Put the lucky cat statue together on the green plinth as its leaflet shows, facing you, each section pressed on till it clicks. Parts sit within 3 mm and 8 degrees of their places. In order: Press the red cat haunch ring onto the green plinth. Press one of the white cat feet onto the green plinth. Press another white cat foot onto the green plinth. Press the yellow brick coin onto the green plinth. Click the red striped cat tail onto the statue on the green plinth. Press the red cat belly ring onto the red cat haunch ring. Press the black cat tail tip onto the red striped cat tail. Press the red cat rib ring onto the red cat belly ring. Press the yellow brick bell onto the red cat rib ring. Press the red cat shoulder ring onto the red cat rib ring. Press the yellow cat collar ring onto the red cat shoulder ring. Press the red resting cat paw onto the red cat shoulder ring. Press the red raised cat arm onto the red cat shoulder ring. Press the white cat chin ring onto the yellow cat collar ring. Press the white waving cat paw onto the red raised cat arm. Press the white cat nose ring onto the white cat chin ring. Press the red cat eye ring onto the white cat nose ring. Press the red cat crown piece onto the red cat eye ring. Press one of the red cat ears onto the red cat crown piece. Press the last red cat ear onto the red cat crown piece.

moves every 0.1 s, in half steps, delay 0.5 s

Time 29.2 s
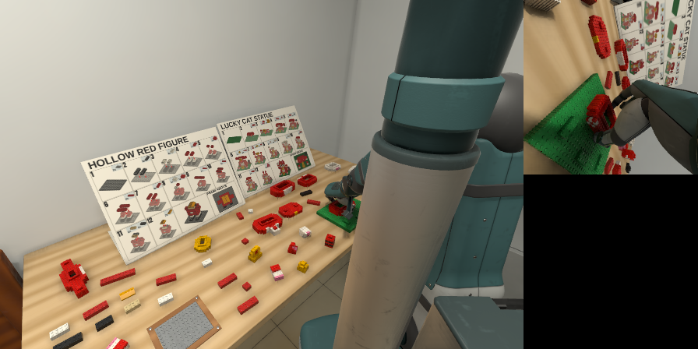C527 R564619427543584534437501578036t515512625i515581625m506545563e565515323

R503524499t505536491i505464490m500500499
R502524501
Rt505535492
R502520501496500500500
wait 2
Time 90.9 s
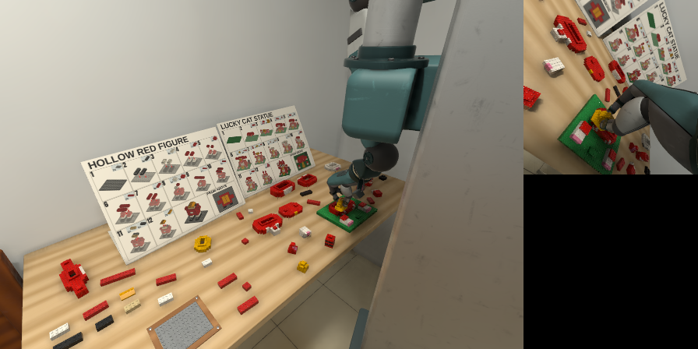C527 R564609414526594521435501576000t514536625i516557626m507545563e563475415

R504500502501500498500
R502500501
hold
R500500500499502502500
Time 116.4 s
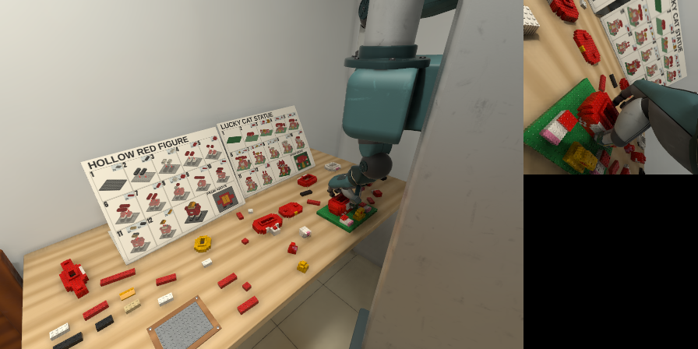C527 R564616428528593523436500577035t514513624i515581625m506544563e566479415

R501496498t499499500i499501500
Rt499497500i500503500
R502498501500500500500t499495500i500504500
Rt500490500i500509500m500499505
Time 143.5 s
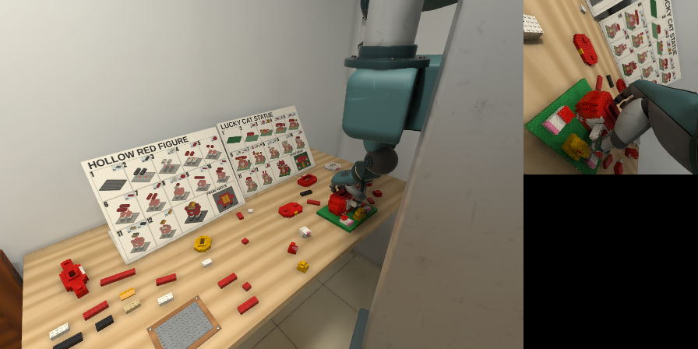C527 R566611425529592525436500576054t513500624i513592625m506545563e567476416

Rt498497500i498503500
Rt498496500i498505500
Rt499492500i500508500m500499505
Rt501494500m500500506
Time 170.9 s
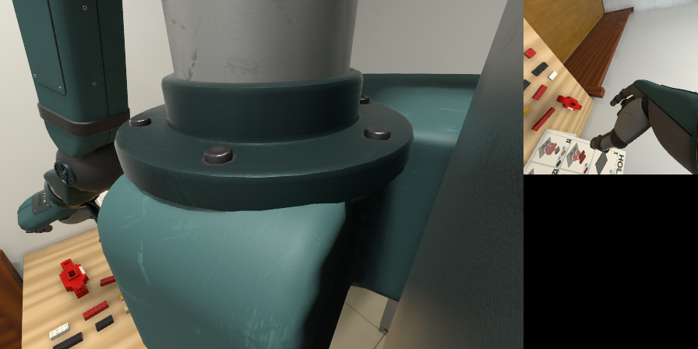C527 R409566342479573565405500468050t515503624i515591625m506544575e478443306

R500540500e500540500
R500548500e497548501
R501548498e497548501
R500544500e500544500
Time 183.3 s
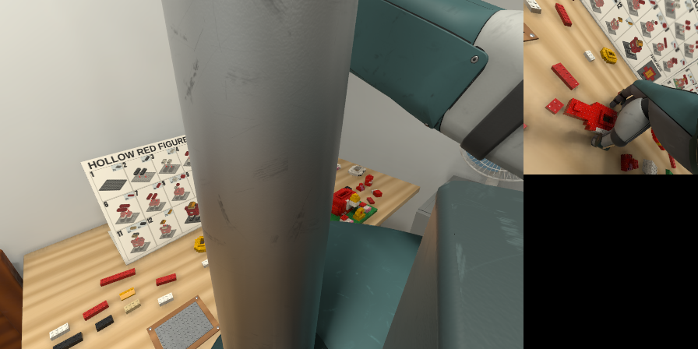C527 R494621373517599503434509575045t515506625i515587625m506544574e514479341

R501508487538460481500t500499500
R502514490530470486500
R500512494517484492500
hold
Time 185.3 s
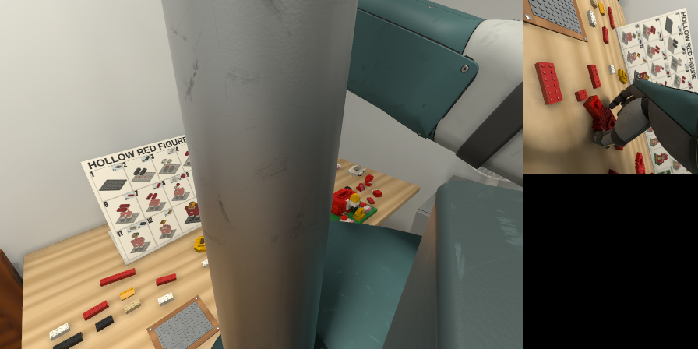C527 R492622367519592535412500547038t515510625i515583625m506544574e508484340

Rt500504500i500495500
Rt500499500i500494500
Rt500503499i500496499m500500499
Rt501504499m500500497
Rt501507499i501497499
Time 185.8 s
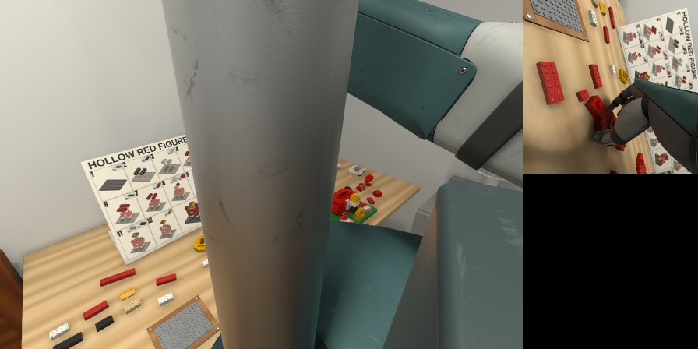C527 R492622367519591536412500547031t515515625i515576626m506544574e508484340

Rm500500497
Rt500505500i501495500m500500497
hold
R500496500t500506500i500493500
R500482500t501512499i501488498m500500498
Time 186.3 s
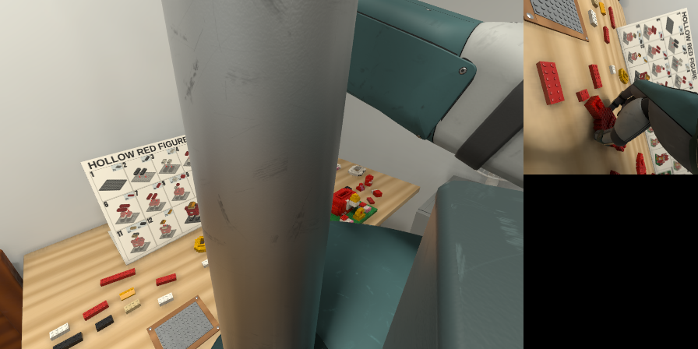C527 R492622367519591536412500547029t515516624i515575625m506544572e508484340

R503466499t501518497i502483496m500500497
R514446502500504500500t501518497i502482496
R531428509500508500500t501519497i502482496m500500497
R558416516500516500500m500500497
R582410522500522500500
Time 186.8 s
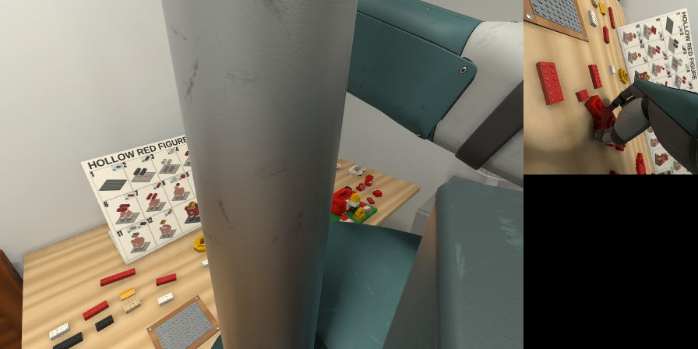C527 R492621367519591536412500547028t515516624i515574626m506544569e508483339

R598410526500526500500
R608416528499528497500m500501499
R611428530499530497500
R611444530501530498500
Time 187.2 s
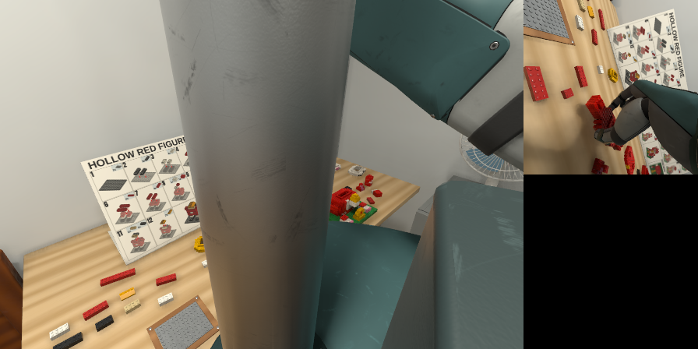C527 R497608369521592534415500552028t515516625i516573625m506544565e515470335

R592478524501524498500
R568510518501518498500
R538518512
R517508505
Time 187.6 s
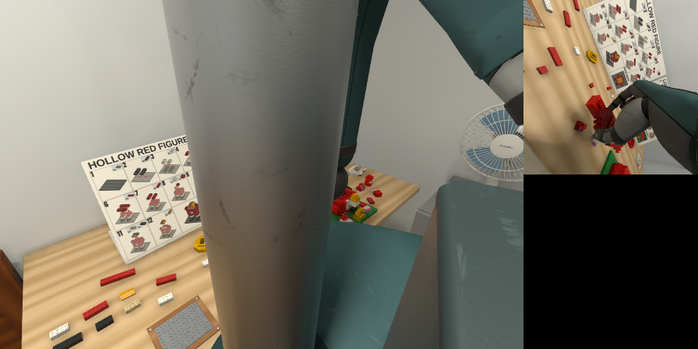C527 R517591374527592529426500567028t515516625i516573625m506544563e532454328

R506500500
hold
hold
hold
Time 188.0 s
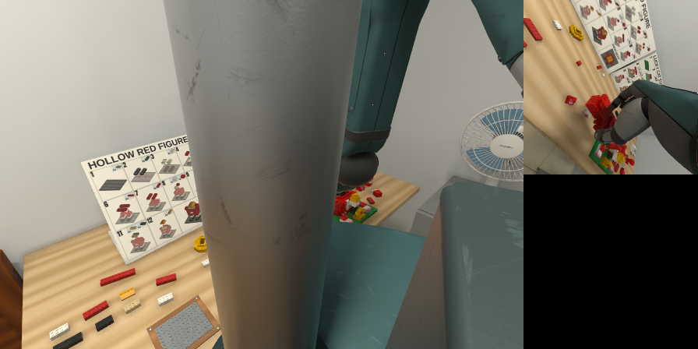C527 R531590377531592526436500576028t515516625i516573625m506545563e539453329

R502500501
R502500501
hold
hold
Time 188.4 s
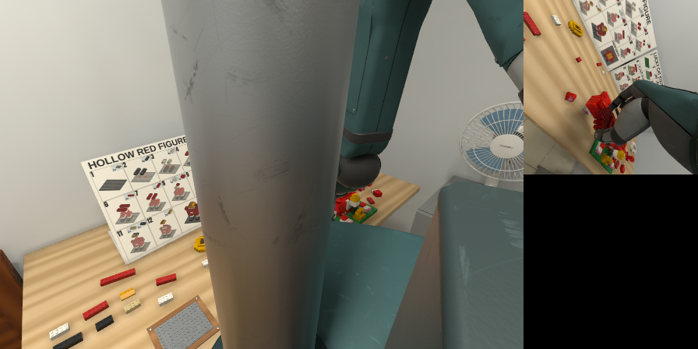C527 R532590377531591526436500576028t515516625i516573625m506545563e540453329

hold
B503500500
B513500500
B527500500
B541500500
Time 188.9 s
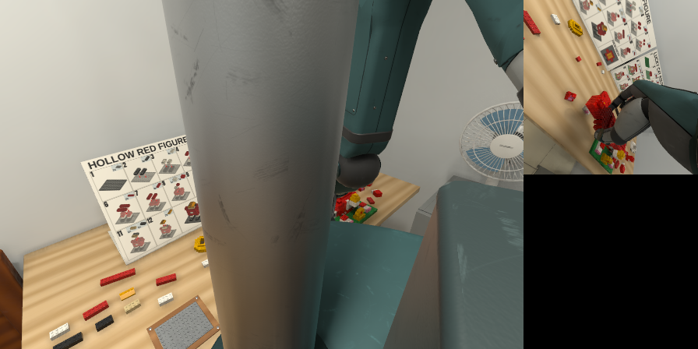C527 R532590378531591526436500577028t515516625i516573625m506545563e540453329

B552500501
B560500501
B564500501
B564500500
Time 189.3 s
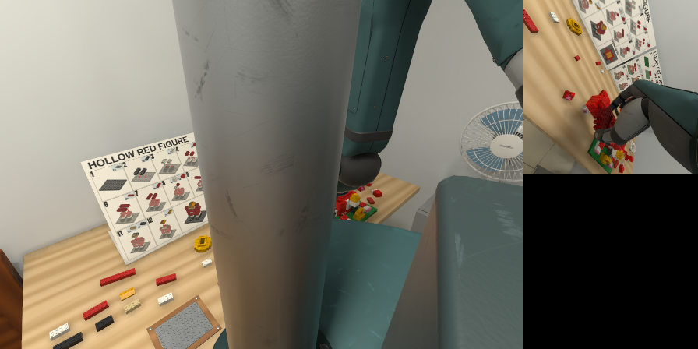C527 R534589381532591526436500577028t515516625i516573625m506545563e542453334

B561500500
B554500500
B545500501
B532500501
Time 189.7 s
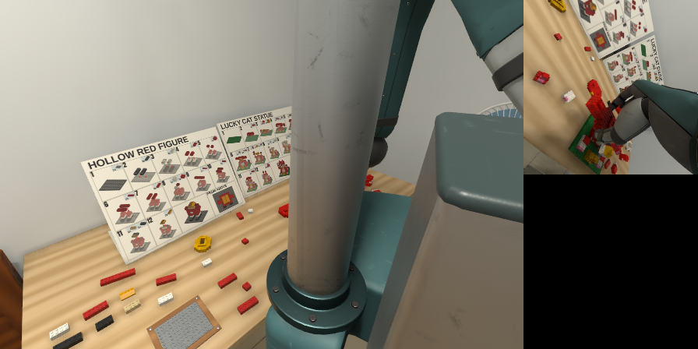C527 R546590402531591526436500576028t515516625i516573625m506545563e554453354

R499498497500500500500 B517500500
hold
hold
hold
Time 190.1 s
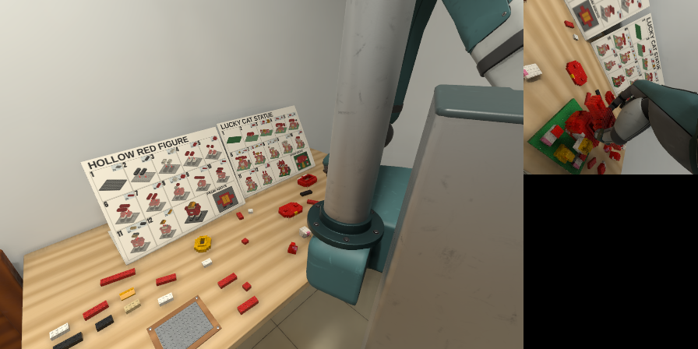C527 R558590421531591526435500576028t515516625i516573625m506545563e566453373

hold
hold
hold
hold
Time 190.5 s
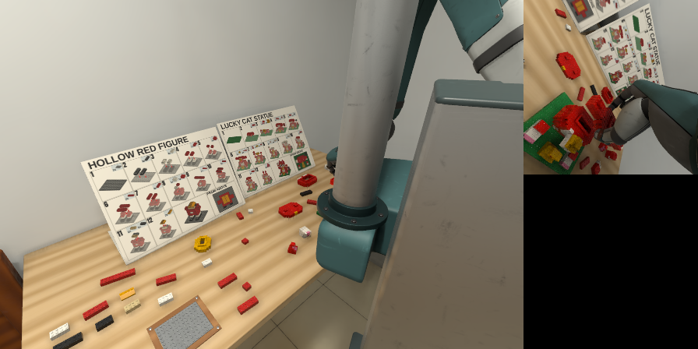C527 R560590424531591526435500576028t515516625i516573625m506545563e568453376

R500510500
R503524499
R501538498
R501544498
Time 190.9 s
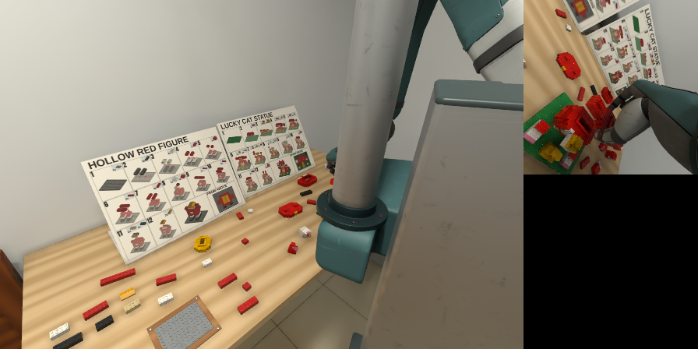C527 R560590425531591526436500576028t515516625i516573625m506545563e568453376

R500546500
R502540501
R501524498
hold
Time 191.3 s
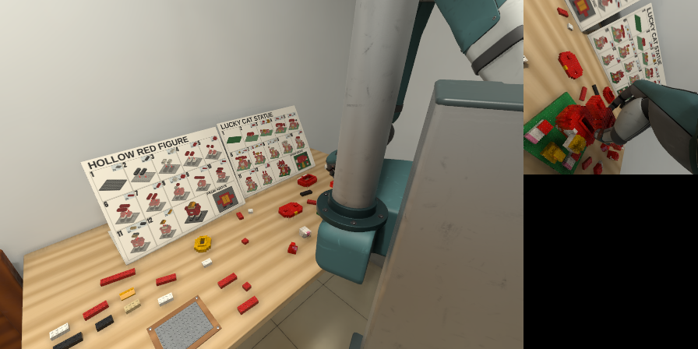C527 R560594424531591526436501576028t515516625i516573625m506545563e567457380

hold
hold
hold
hold
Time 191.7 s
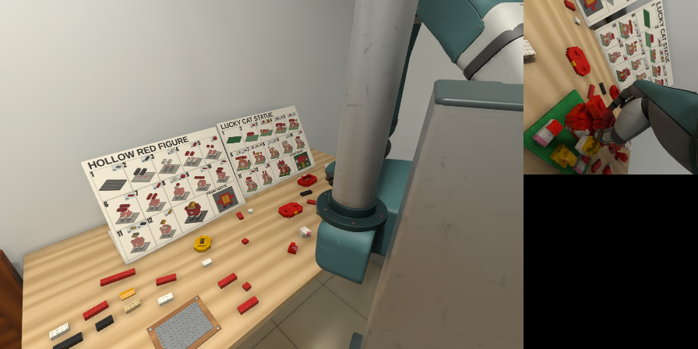C527 R560602424531591526436501576028t515516625i516573625m506545563e566464387

R502502501502500501500
R504506502504500500500
R504508502504500500500
R502508501
R502508501
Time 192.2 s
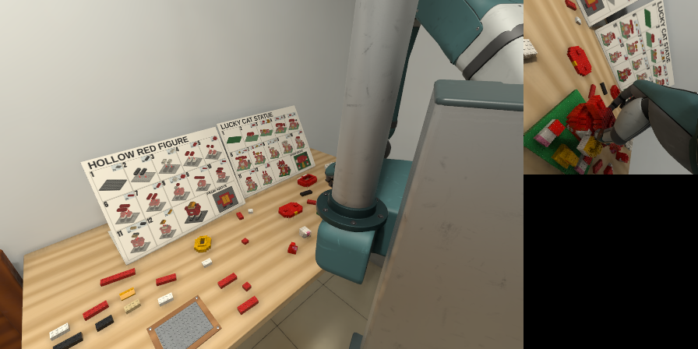C527 R560602424531591526436500576028t515516625i516573625m506545563e566464387

R500508500
R500506500
R500506500
R500506500
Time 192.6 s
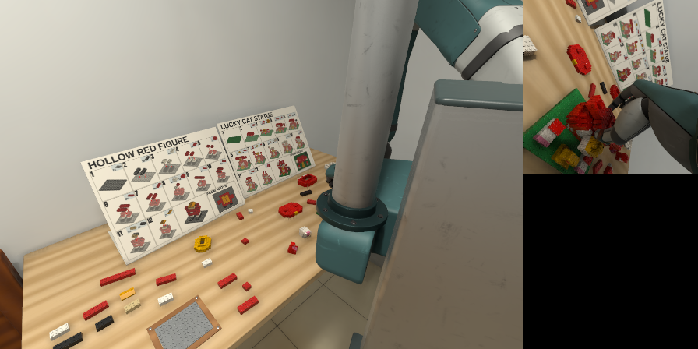C527 R560603425531591528436499576028t515516625i516573625m506545563e566466388

R498508499
hold
Rt503519496
hold
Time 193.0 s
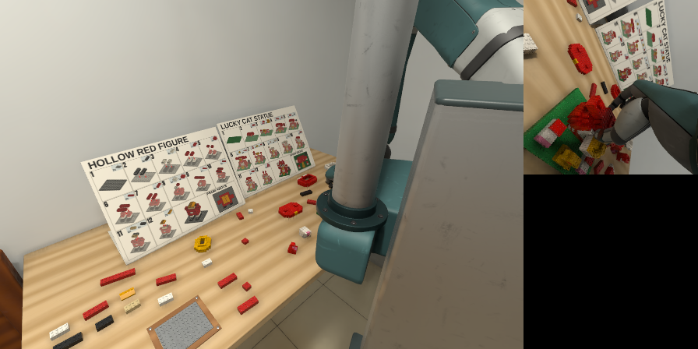C527 R560604425531591528436499576028t515516625i516573625m506545563e566467389

R498508499
hold
R498504499
R500500500
R502500501
R502500501
R499502502
hold
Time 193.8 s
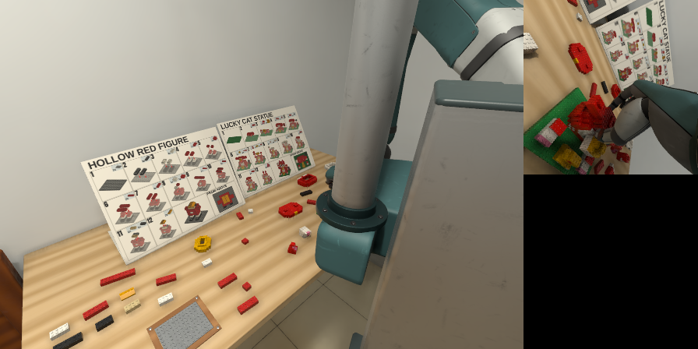C527 R561604425532591528436499576028t515517624i516574626m506545563e566467389

R497502501
R496502500
R494502500
R494502498500498500500
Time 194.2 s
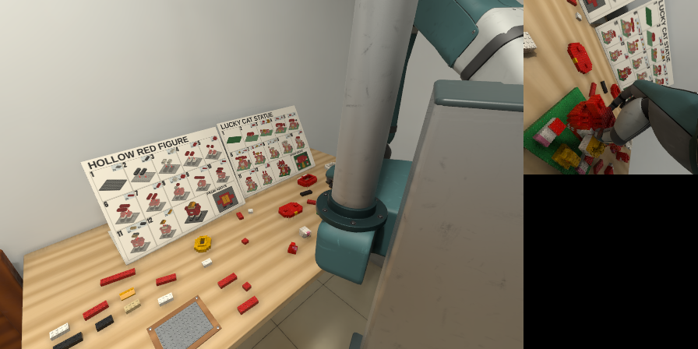C527 R561604425532591528436499577028t516517624i516574626m506545563e566467389

R498500495
R500500496
R502500496502500501500
R502500494
R503500497500502500500
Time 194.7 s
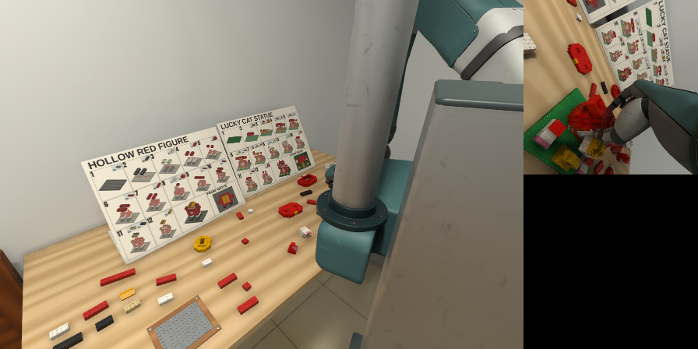C527 R560604425531591528435499576028t516517624i515574626m506545563e565467389

R505500498
R506498500t501518497
R506500502
hold
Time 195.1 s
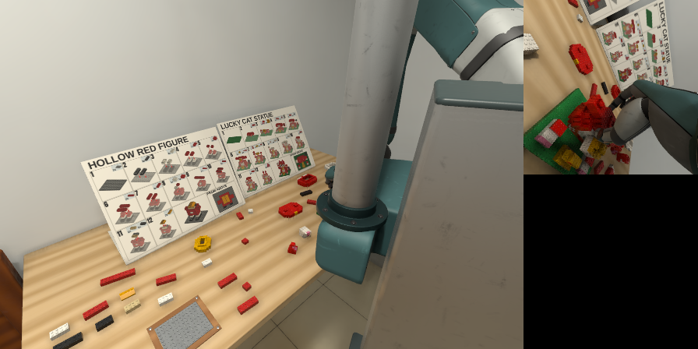C527 R560604424531590529435498576028t516517624i515574626m506545563e565467389

R503500503
R501502503
R498504499
R498506499t499517497
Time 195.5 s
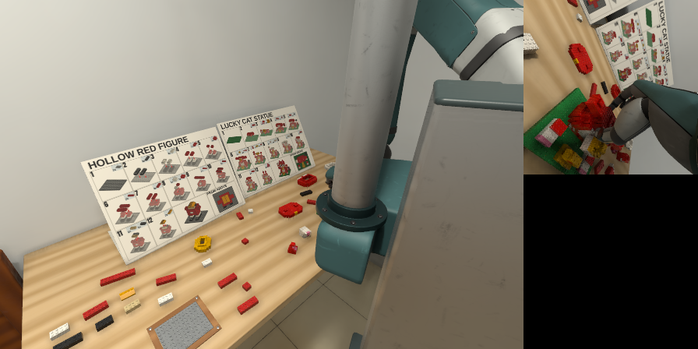C527 R561604425532591528436499576027t517518624i516575626m506545563e566467389

hold
R500502500
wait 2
R500506500t500521496i502477494
R500510500t501532491i504467489
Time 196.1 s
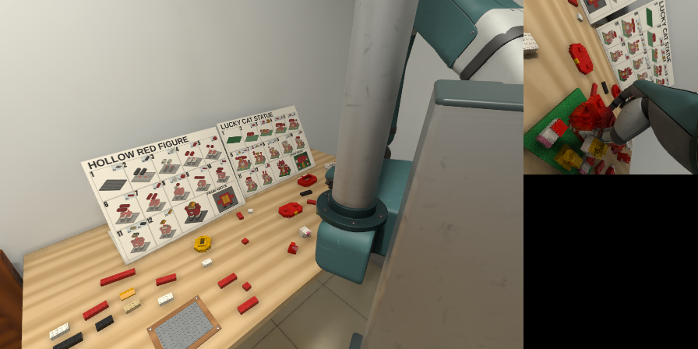C527 R560605425531591528436499576027t516517624i516575626m506545563e565468390

R500516500t501534490i504465488
R499522502500500500500t502534490
R499522502t503534490
R501520503
hold
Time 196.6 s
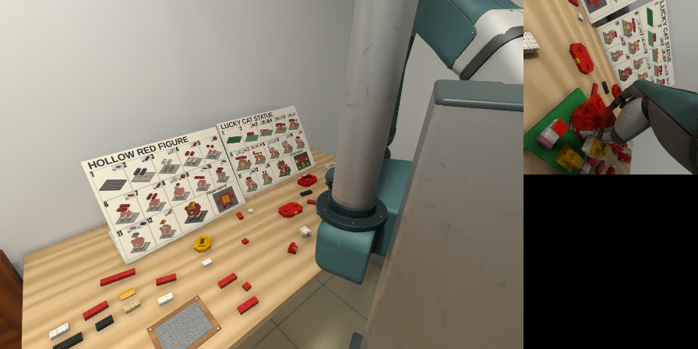C527 R560606424531591528436499576027t516518624i515574625m506545563e565468390

hold
R501506503
R501496503t502526494i504473493
R501494503t500509499i501490499
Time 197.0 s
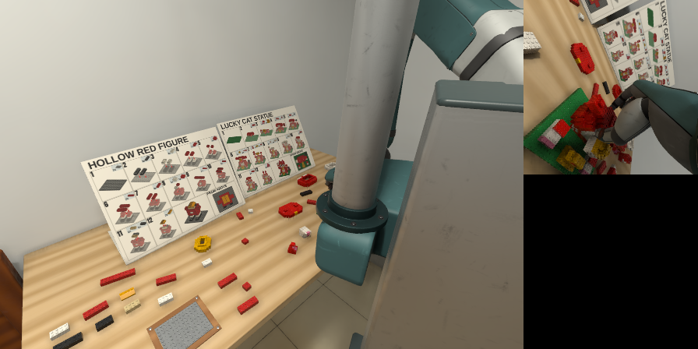C527 R560606424531591529435498576026t515519624i514575625m506545563e565469391

Rt499499500i500501500
Rt499497500i500503500
R501496503t499495500i499505500
Rt499494500i500506500m500499505
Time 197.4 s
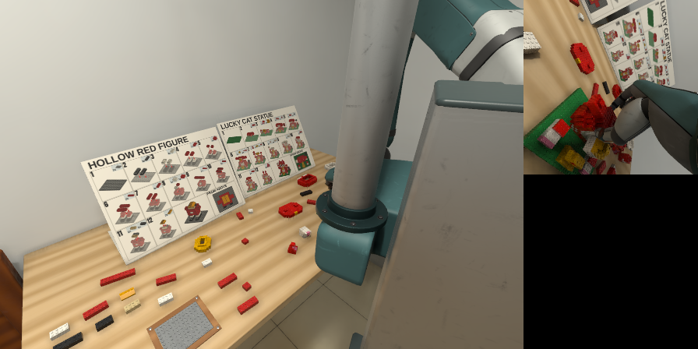C527 R560606424531591528435499576027t515518624i514574625m506545563e565469390

Ri501504500m500498507
Rt497495500i501501500m500498508
Rm500500506
R501496498t497491500i501504500m500501504
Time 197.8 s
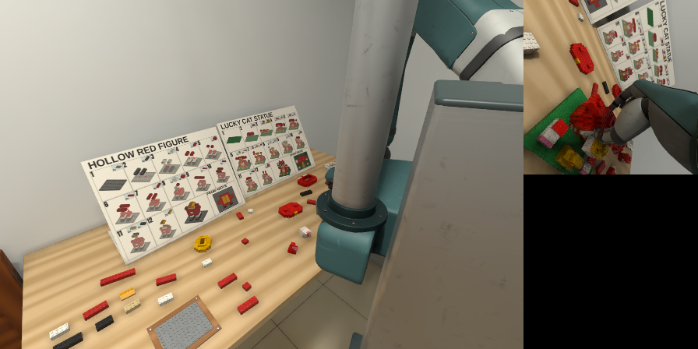C527 R560605425531591528436499576031t517516624i514578626m506545563e565468390

R501474498
R493448495499500502500t497491499
R469428487496496505500m500500501
R439422474494488504500t500501500
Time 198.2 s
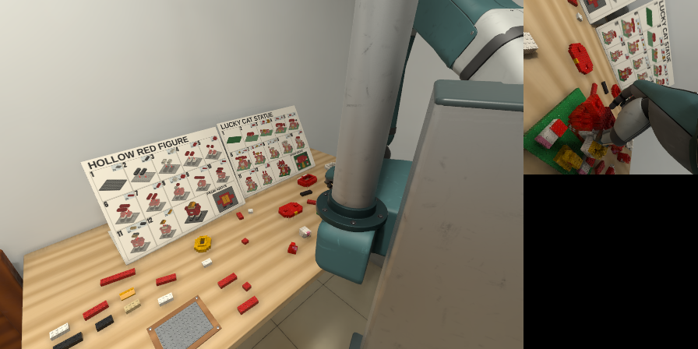C527 R560605425531591528436498576035t517513624i514582626m506543571e566468390

R410434466496476500500t501504501
R391452460498464495500
R382468456501456492500t501503500
R378478455504452491500
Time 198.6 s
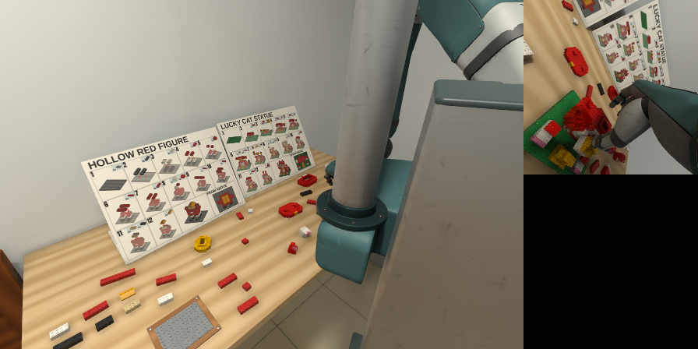C527 R558596424530591527435498576047t514503624i515586626m506544574e565459382

R374486453507450490500
R372492452508448491500
R371496452509448489500
R371500452511448489500
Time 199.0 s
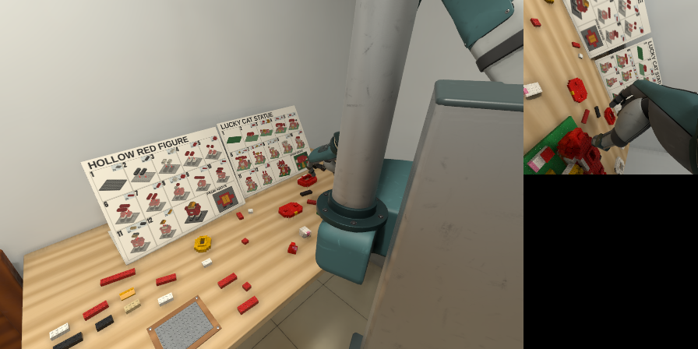C527 R538585416525591533420501559043t515507625i515586626m506543574e558449368

R370504449510450491500
R370510449512454492500
R371516450511456494500
R373524451510462496500
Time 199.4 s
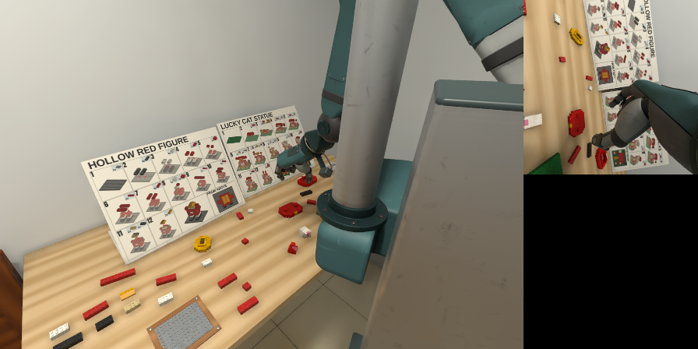C527 R514583408519587546404506528042t515508624i515586626m506543574e548448361

R377536452507468499500
R381548454504474502500
R388566457498484506500
R402580460494492508500
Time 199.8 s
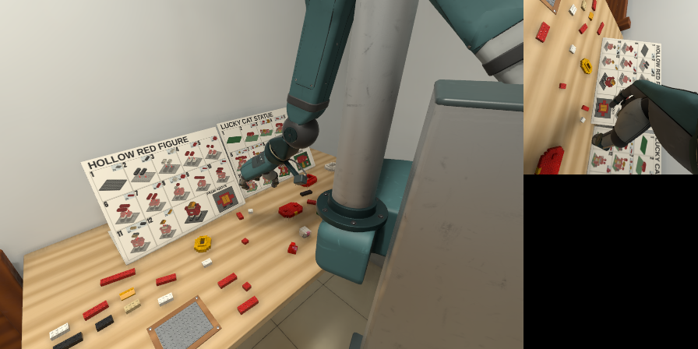C527 R488584400507582557401511496042t515508624i515586626m506543574e536452356

R421594466489502511500
R441600475484510513500
R461592484484514513500
R481576490487512510500
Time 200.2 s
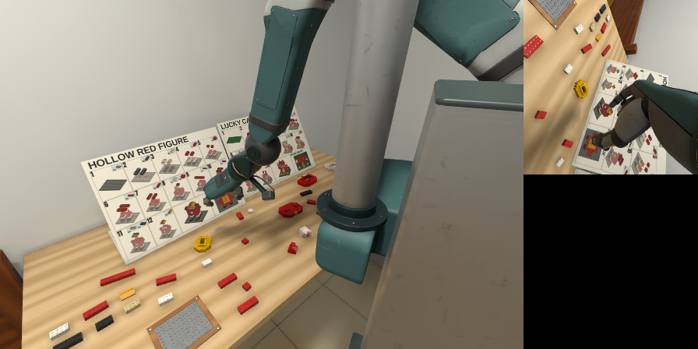C527 R465593392497581559403511479042t515508624i515586626m506543574e522463354

R492544492
R498518495
R499502497499500502500
hold
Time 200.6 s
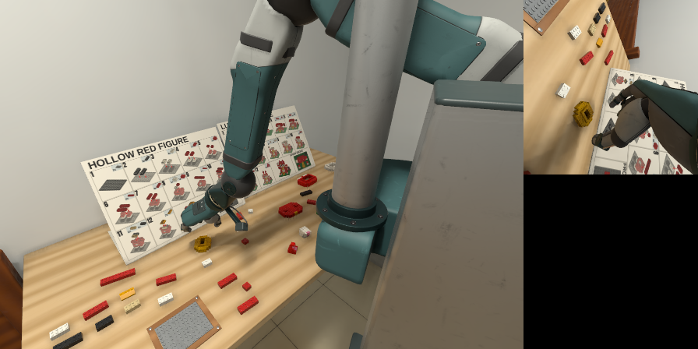C527 R452612387494585552401503484042t515508624i515586626m506543574e510481355

R501502498
R501514498
R502526496t500504500i500496500
R502528496i500497500m500500499
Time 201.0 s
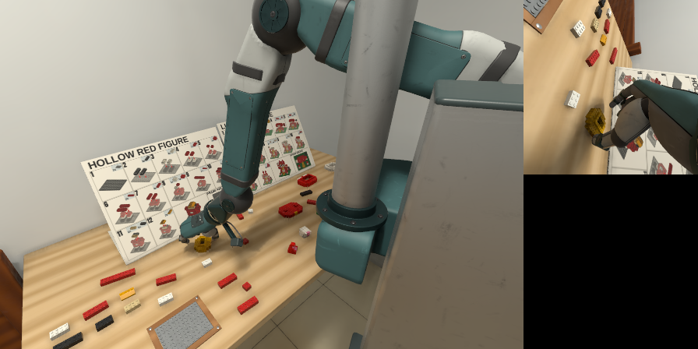C527 R451617386493587549401500486042t515508624i515586626m506543574e508486356

R501524498i500497500m500500501
R500512500t500503500i500497500m500500499
Rt500499500i499500500m500500501
Rt500503500i500496500m500500499
Rt500504500i500495500m500500501
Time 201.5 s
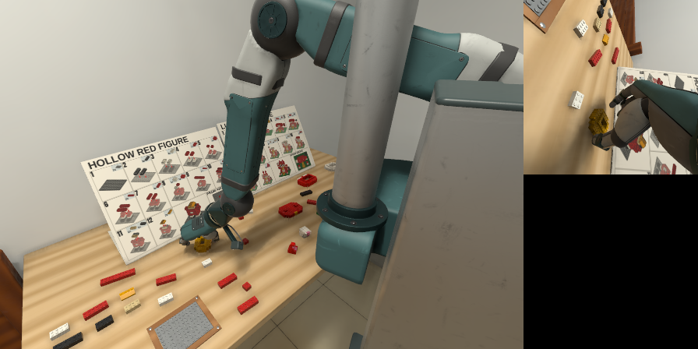C527 R451621386493587549401500486040t515509624i515584626m506543574e506490356

hold
Rt500504500i500495500
Rt500504500i500494500
Rt500499500i500499500
